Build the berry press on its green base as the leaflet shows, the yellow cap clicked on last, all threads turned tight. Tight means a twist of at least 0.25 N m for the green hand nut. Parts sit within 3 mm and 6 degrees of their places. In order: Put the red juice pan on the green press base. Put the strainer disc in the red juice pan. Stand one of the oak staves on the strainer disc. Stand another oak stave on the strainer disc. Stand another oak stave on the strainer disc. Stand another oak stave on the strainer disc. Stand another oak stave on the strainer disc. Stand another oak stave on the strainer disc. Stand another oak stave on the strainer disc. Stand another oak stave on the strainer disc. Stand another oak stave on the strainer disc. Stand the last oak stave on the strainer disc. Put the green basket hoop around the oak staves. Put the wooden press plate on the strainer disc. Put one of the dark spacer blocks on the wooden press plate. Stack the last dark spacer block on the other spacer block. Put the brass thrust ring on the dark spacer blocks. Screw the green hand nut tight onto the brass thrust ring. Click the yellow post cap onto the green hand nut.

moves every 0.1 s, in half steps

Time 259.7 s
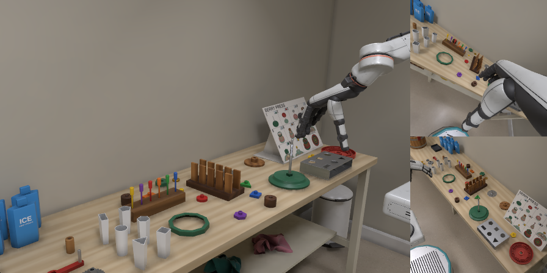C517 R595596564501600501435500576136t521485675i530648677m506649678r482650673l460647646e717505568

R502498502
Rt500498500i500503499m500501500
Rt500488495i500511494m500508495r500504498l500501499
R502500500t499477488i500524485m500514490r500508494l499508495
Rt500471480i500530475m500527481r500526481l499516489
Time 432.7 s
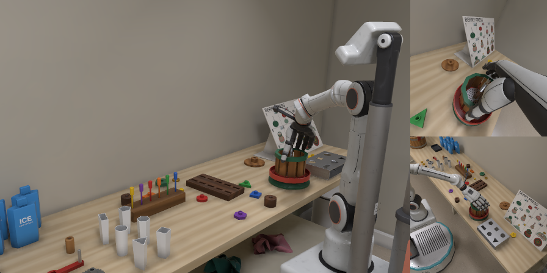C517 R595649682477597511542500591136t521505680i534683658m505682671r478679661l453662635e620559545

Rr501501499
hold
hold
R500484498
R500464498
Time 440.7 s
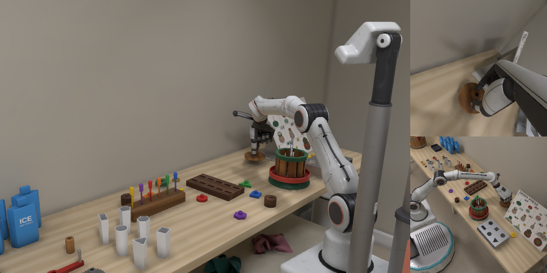C517 R568665742495600504535498594016t520540676i522591677m509563590r486559580l469559573e598589609

R515394472
R522402459
R528408446
R534420435498502500500
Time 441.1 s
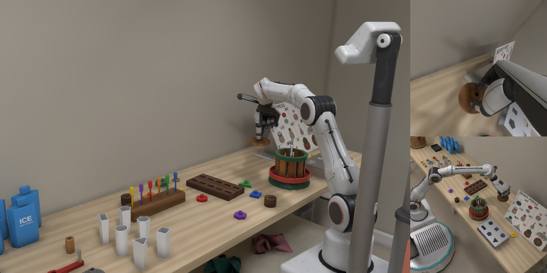C517 R572646736494600505535498594016t520540676i522591677m509564589r485560580l469559573e602580600

R540432426
R545444419498502498500
R548450415
R548456411498502500500
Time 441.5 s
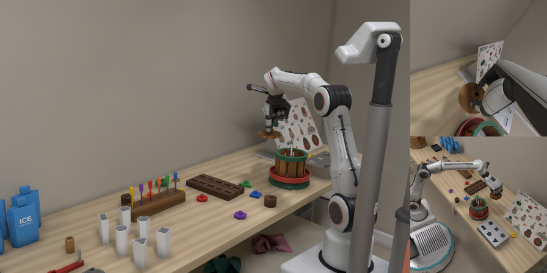C517 R580632720495600505536497593016t520540676i522591677m509564589r485560580l469559573e608568583

R551458410
R548460411496502499500t506529491i504474492r500501499
R549460409496504499500
R548464411
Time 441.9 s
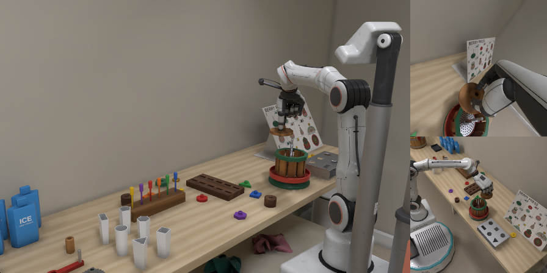C517 R592622699495600505538497592016t521541676i522592677m509564589r486561579l469559573e615561563

R548468415
R536486433
R521514463498502498500
R508528487
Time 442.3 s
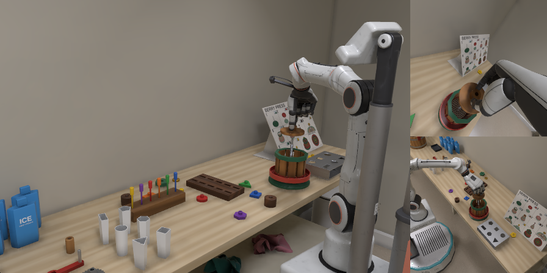C517 R600618686495600505538497592016t521541676i522592678m509564589r486561579l469559572e619559548

R502518498
R502502498498500500500
R500498498
hold
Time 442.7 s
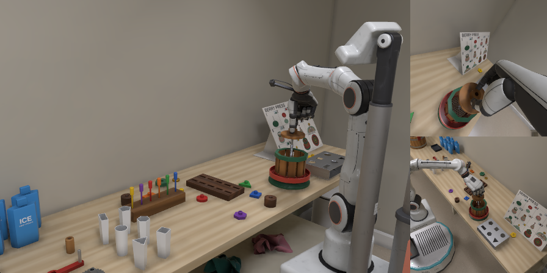C517 R600621685495600504539498592016t521541676i522592678m509564589r486561579l469559572e619559548

hold
hold
R504514503
R505532505
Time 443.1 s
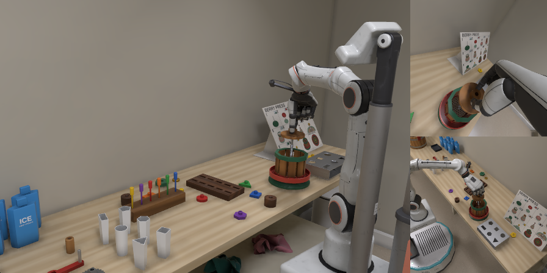C517 R600621685495600504539498592016t521541676i522592678m509564589r486561579l469559572e619559549

R503544505500500502500
R500550500
R500570498
R500590498
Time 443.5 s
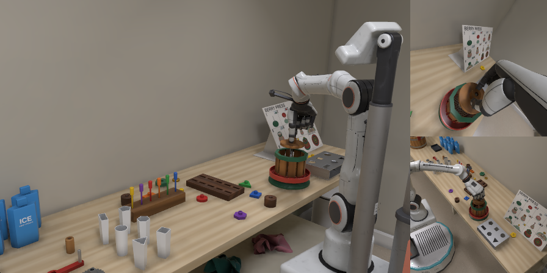C517 R601634686495600504539499592016t521541676i522592678m509564589r486561579l469559572e619559550

R500600500
R500596500
R500578498
R500554498
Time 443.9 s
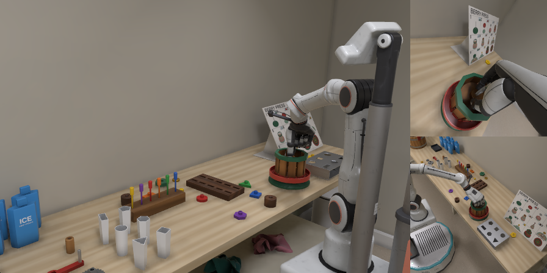C517 R601655686494600504539499592016t521541676i522592678m509564589r486561579l469559572e618559554

R502524500
hold
hold
Rt504522494i503480494
R500496500t501507498i501493498
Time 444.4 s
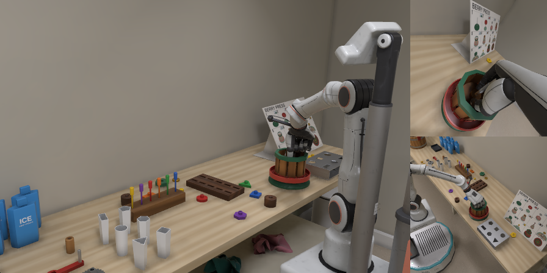C517 R601658686494600504539499592016t522541676i522592678m509564589r486561579l469559572e617559555

R500494500t500499500i500501500
Rt500499500i500501500
R500494498t500499500i500502500
hold
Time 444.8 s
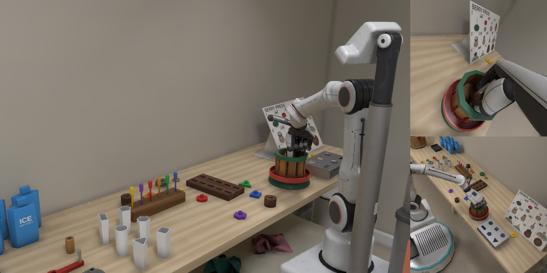C517 R601657686494600504539498592019t522538676i522593678m509564589r486561579l469559572e618559555

R500496498t500499500m500499502r500499501l500499501
R500494500i499501500m500499507r500498506l501497504
R500480500t500499500i499501500m500499508r500498505l501497504
R500462498i499501500m500501506l501498507
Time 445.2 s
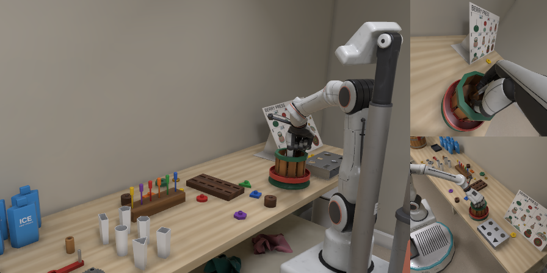C517 R601655686494600504539498592020t521538676i522595678m509563595r486559584l469556576e618559555

R500444498t500499500i500501500m499502505r500499507
R500434498m499500503l501500505
R500442498m500500503r500499506
R500460498m500500503r500500503l501500503
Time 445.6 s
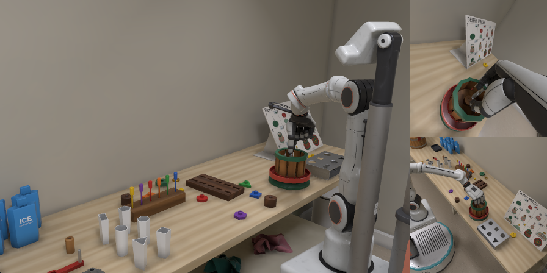C517 R601643686494600504539498592022t521537676i522597678m509563600r486557591l470556582e618559551

R500480500m500500503r500500503
Rr500500502
Rm500499502l500500501
Rm500499502
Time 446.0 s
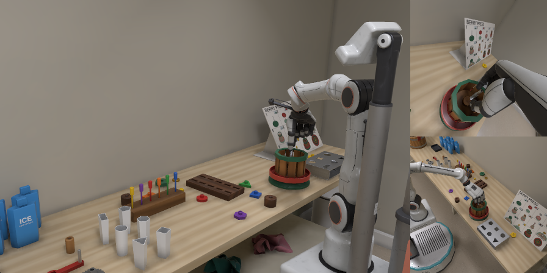C517 R601641686494600504539498592021t521537676i522597678m509562604r486557594l470556585e618559551

hold
Rm500500502
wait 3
R500480498t500492500i499507500
R501456496t500487500i499512500
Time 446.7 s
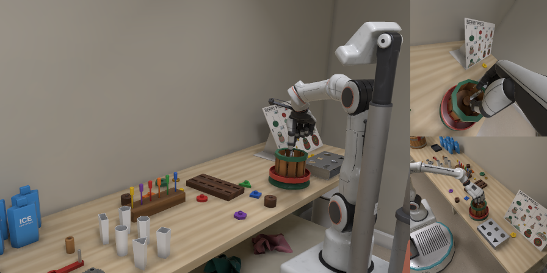C517 R601640686494600504539498592024t521535676i522598678m509562606r486557594l469556585e619559551

R496430489t500486500i500513500
R488422476500504500500
R474432453500510500500
R462456430500516498500i500501500
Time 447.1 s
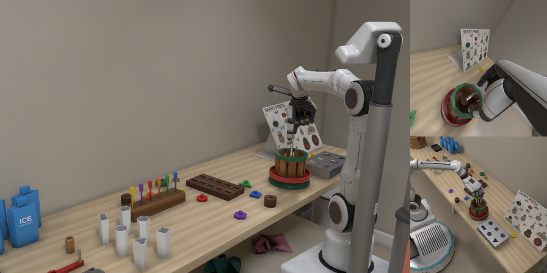C517 R599626683494600505541498591043t521522676i522611678m509562606r486557594l469556585e620559545

R454490415500518498500
R453518410500520500500
R455534413498520500500
R454538415496518499500
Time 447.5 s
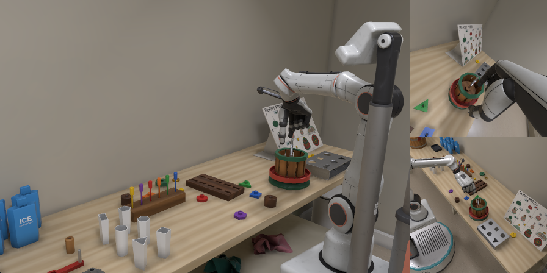C517 R588626663496600508555495583044t521521676i522611678m509562606r486557594l469556585e625559535

R454542415496518499500
R454542415498518500500
R454544415498518500500
R454546415496518501500
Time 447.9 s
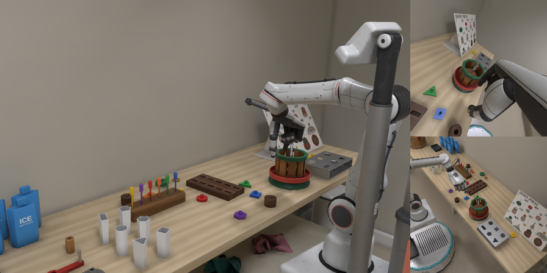C517 R580633647498600509564494576044t521521676i522611678m509562606r486557594l469556585e631560533

R457554421496518501500
R462564428496516499500
R470578442496512499500
R476588453496510499500
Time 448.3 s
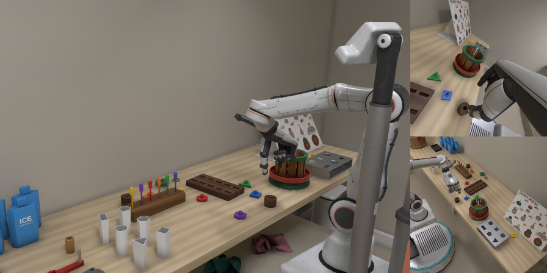C517 R571645630499600510574494567044t521521676i522611678m509562606r486557594l469556585e631560537

R483590469
R491586482498504502500
R497570491
R500548498
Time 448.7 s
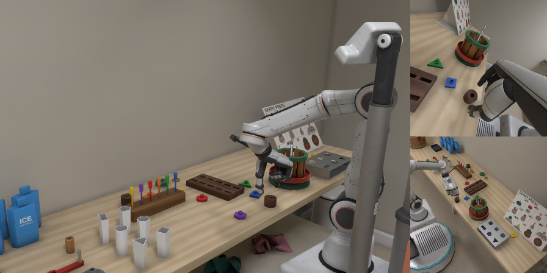C517 R568664624500600509577494564044t521521676i522611678m509562606r486557594l469556585e624559542

R502524500
hold
hold
hold
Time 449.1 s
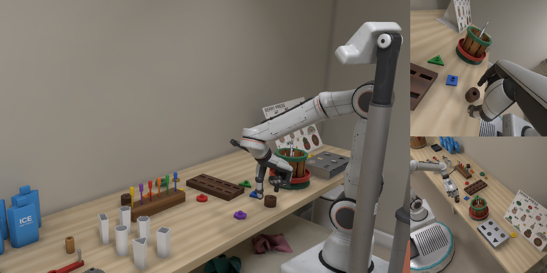C517 R568668624499600509577495564044t521521676i522611678m509562606r486557594l469556585e623559543

hold
R511516508
R522530514
R516534511
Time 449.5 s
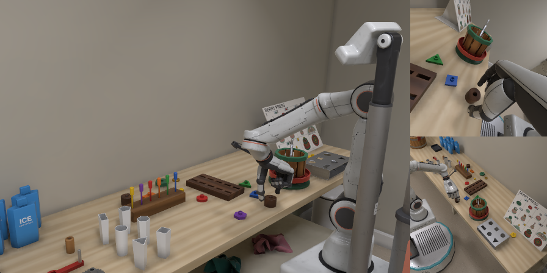C517 R570672626499600508577495564044t521521676i522611678m509562606r486557594l469556585e622559543

R508528503
R502516500
hold
hold
hold
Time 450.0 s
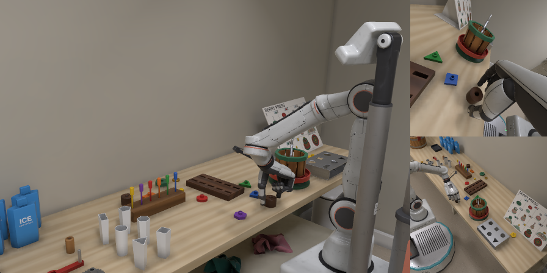C517 R571676626499600509577495564044t521521676i522611678m509562606r486557594l469556585e621559544

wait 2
Rt500507500i500495500
R500500500t500512500i500489500
Rt500512500i500489500
Rt500500501i500498500
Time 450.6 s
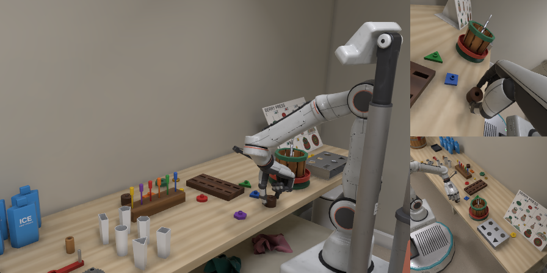C517 R571676626499600509577495564028t521532676i522601678m509562606r486557594l469556585e621559544

Rt500506499i500494499m500500498r500500498l501500499
Rt501517496i502483496m500499495r500500496l501500496
Rt502530493i503472493r500500496
Rt503528492i504473492m500500495r500500496l501501496
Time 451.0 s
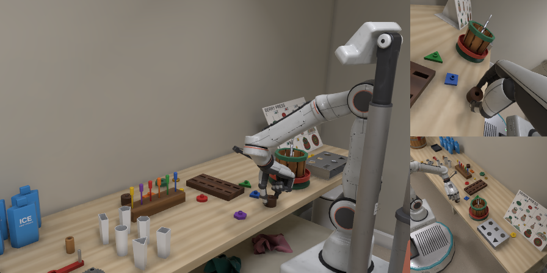C517 R571676626499600509577495564023t521535676i522598677m509561601r486557590l470556581e621559545

Rt503529492i504472492m500500495r500500496l501501496
Rr500500496
Ri503471492m500500496r500501496l500501497
Rm500500496r500501496l500501497
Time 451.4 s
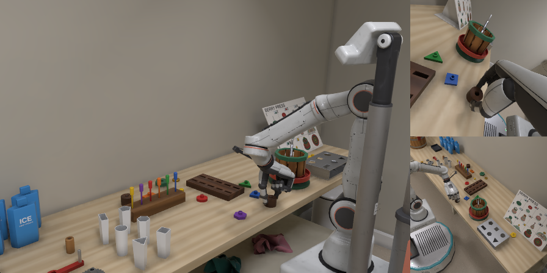C517 R571676626499600509577495564023t521536676i523598677m509562596r486557586l470557577e621559545

hold
R500488500i503472492m500500496r499501496l500501497
R502468500t503527493i503474492m500501497
R504442503
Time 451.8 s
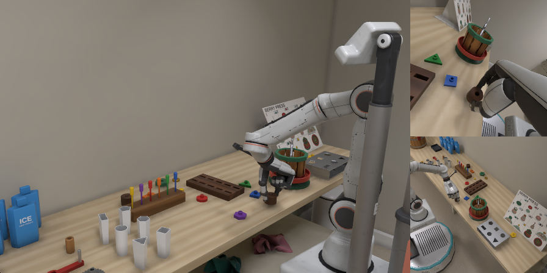C517 R571671626499600509577495564023t521535676i521597677m509562591r486558581l469558573e622559543

R505418507t503525494i504476493m500502498r500502498l500501499
R509404516t503524494
R515406527500502500500i503477494r500502499
R523410543500504500500t502523494
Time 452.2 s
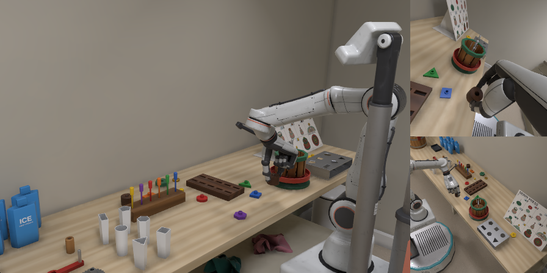C517 R573651631499600509577495564024t521535676i522597678m509564589r486560579l469559572e629560538

R528418558500504498500
R536428571500506498500
R541442578500506498500
R542450583500506498500i503478494
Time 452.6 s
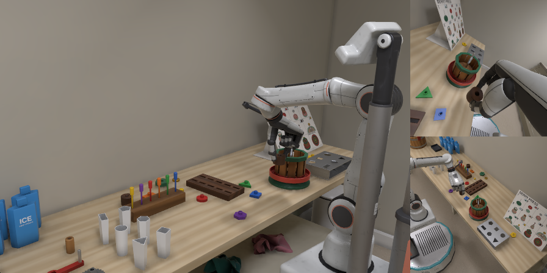C517 R581637646500600508579496561024t521535676i521597678m509564589r486561580l469559572e626559539

R544454585502506498500
R545454587502508500500
R544456585502508500500
R543456587504506499500
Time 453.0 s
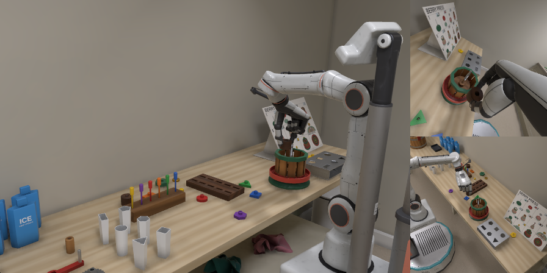C517 R590627665499600507583497556024t521535676i521597677m509564589r486561580l469559572e619559546

R543456587504506499500
R544460585502506498500
R542466583502506498500
R531484565504506499500
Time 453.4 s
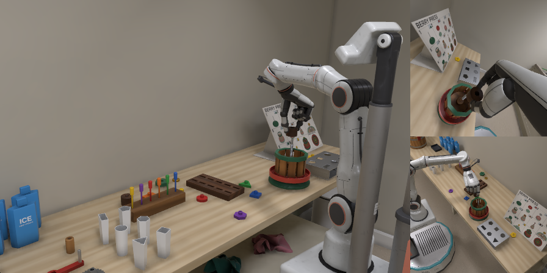C517 R598620681500600507585496553024t521535676i521597677m509564589r486561580l469559572e614560559

R518512536
R506524511
hold
R498502498
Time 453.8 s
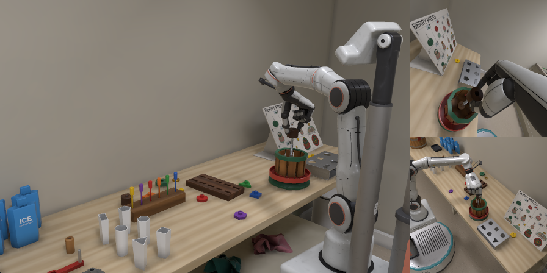C517 R600622686500600508585495552024t521535676i521597677m509564589r486561580l469559572e613561562

hold
hold
hold
R502510500
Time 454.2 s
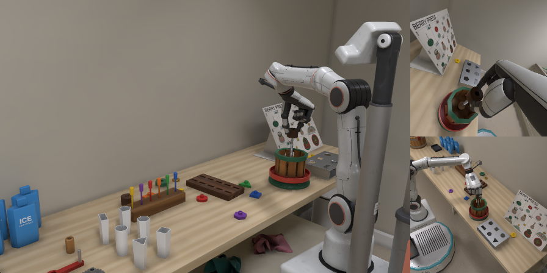C517 R600622686501600509585495552024t521535676i521597677m509564589r486561580l469559572e613561562

R502524498
R502536498
R502544498
R502562500
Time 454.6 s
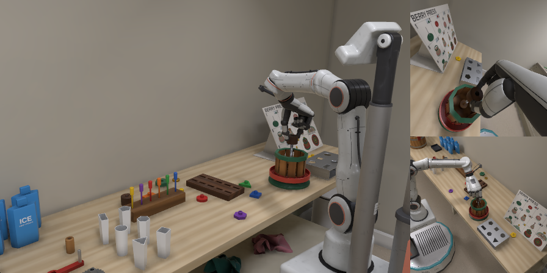C517 R600632686500600509585495552024t521535676i521597677m509564589r486561580l469559572e613561562

R500576500
R500580498
R500574500
R502560500
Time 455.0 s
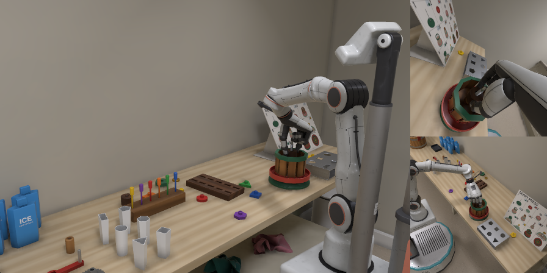C517 R600649686501600508585495552024t521535676i521597677m509564589r486561580l469559572e612561565

R502540500
R500518498
hold
hold
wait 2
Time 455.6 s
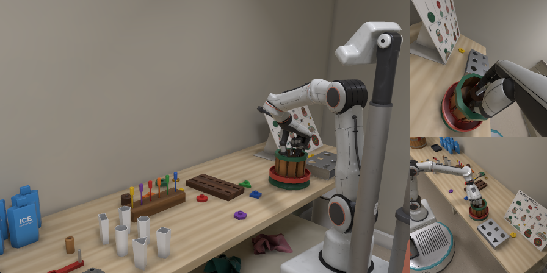C517 R600652686500600509585495552024t521535676i521597677m509564589r486561580l469559572e612562566

R502496500t502517496i502484496
Rt501506499i501494499
Rt500499500i500501500
R500496500t500499500
R500494500t500499500i500502500
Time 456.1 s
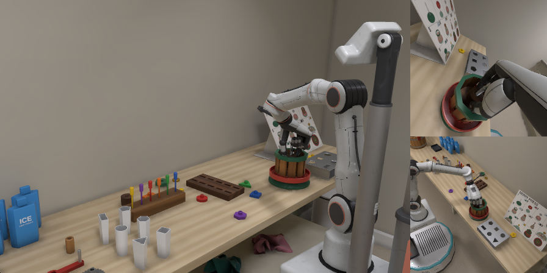C517 R600652686500600509585495552028t520533676i521599678m509564589r486561580l469559572e612562566

Rt500499500i500502500
R500496498
R500494498
R500476498
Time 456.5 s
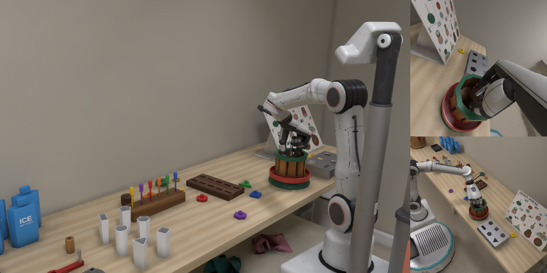C517 R600651686500600509585495552029t520532676i521601678m509564589r486561580l469559572e612562565

R502458498t501499500m500498507r500500504l501497504
R502450498i500501500m500499508r500498505l500498504
R500458498m500500508r500497510l501498508
R500474498m500500509r500499506l501499505
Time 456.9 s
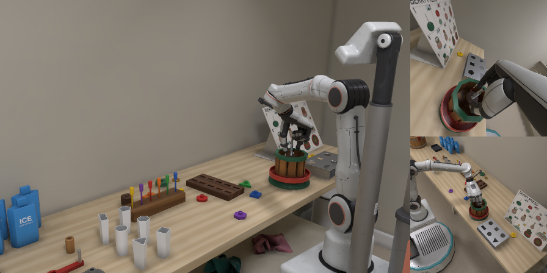C517 R601642686500600509585495552030t521531676i521602678m509563597r486558586l469557578e612561564

Ri500501500r500500505l501500502
Rm500499505r500500503l500500502
Rm499500503r500499504l500500502
R500494500t500496500i500503500
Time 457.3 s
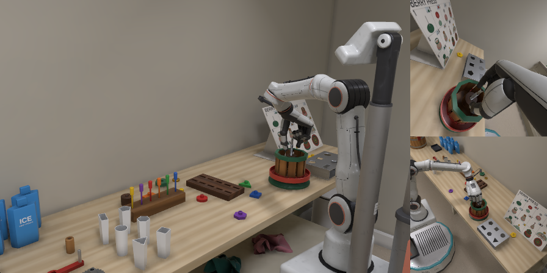C517 R601641686500600509585495552030t521531676i521603678m509562604r486558591l469556581e612561563

R500476500t500490500i500508500m500500501l501500502
R496452497i500508500
R487426492500496500500l500499502
R472414487500492500500l500499501
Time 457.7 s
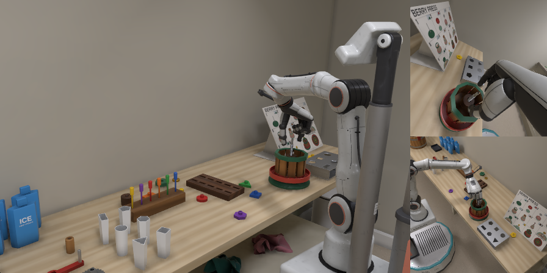C517 R599632685500600509585495553043t521522676i521611678m509562605r486557593l470556584e613561562

R445422478500486500500
R422446470498480500500
R407478465498476500500
R401500462500472500500
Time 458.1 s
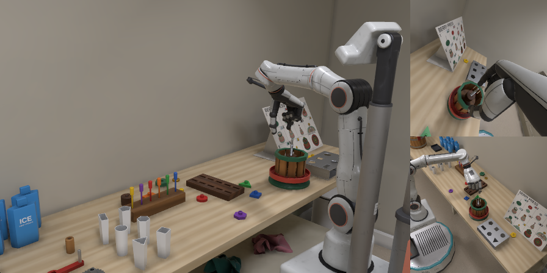C517 R584620680500600509577495564044t521521676i521612678m509562605r486557593l470555584e612560558

R399514462500472502500
R399520462498472502500
R397522461498472502500
R399522462500472502500
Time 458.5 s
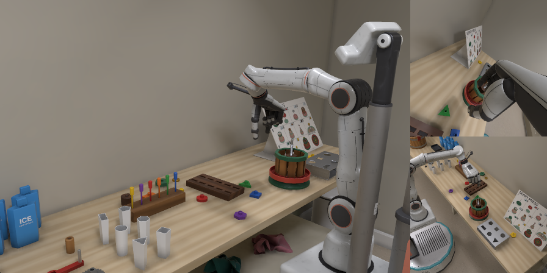C517 R564623672499600508564494577044t521521676i521612678m509562605r486557593l470555584e611560556

R399520462499472504500
R399520462497474504500
R399522462498474502500
R399522462500472502500
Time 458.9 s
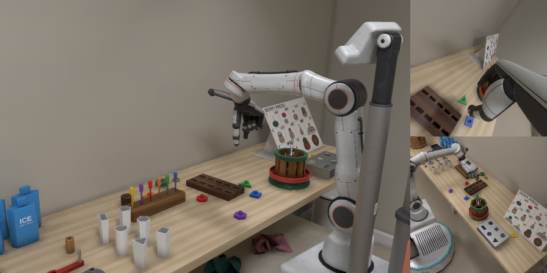C517 R540628663498600507545495589044t521521676i521612678m509562605r486557593l470555584e607560557

R399520462499472504500
R401518464497472504500
R399520462497472504500
R399520464499472504500
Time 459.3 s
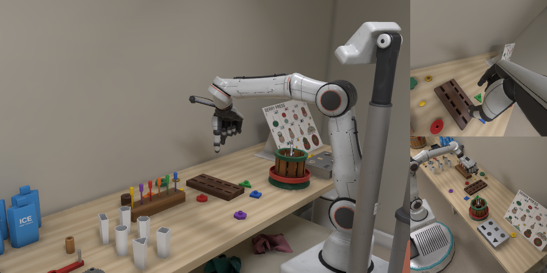C517 R518632655496600505526496596044t521521676i521612678m509562605r486557593l470555584e601562558

R399518462499472504500
R399520462500472502500
R399520464500472502500
R401520464497474504500
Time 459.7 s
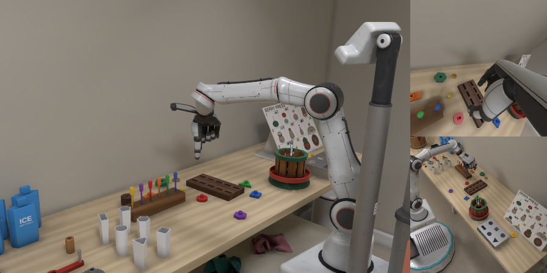C517 R498636647496600504509496600044t521521676i521612678m509562605r486557593l470555584e592564560

R399520462497472504500
R399520464499472504500
R399518464499472504500
R401518464499474504500
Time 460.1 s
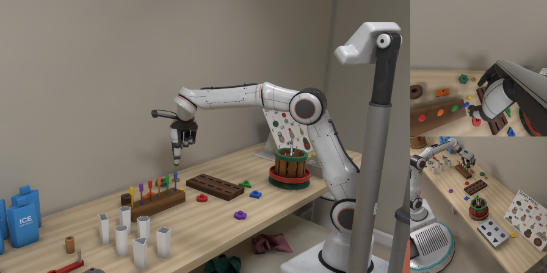C517 R476640639495600502488497599044t521521676i521612678m509562605r486557593l470555584e581569562

R399518462499472504500
R397520461499472504500
R401520464499474504500
R401524464499474504500
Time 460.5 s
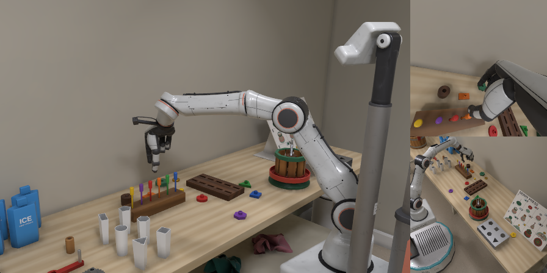C517 R451645630495600500466498594044t521521676i521612678m509562605r486557593l470555584e568578564

R408540469499474504500
R420558471499478504500
R441576479499484504500
R464584487499490504500
